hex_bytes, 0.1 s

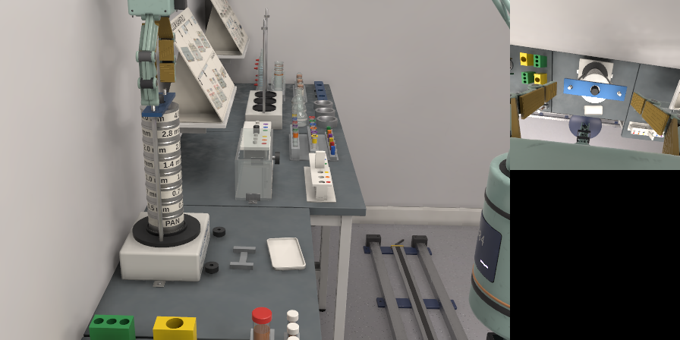R -195 314 1203, 0 100 0, 5 0 100, 176. Camera 703, 0 37 93, 100 0 0

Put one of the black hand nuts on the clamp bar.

7B28017BB800800800000
